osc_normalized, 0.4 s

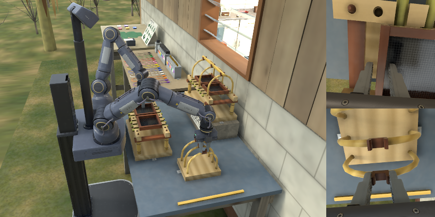R 554 -415 184, 0 0 -100, 100 0 0, 27. L 325 142 184, 0 0 -100, 1 -100 0, 24. Base. Camera 53 -1481 1093, 22 84 -50, 97 -24 1

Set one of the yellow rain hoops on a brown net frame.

[-0.001, -0.002, 0.169, 0.000, 0.000, 0.000, 0.99, -0.005, 0.041, 0.204, 0.000, 0.000, 0.000, 0.56, 0.000, 0.000, 0.000]
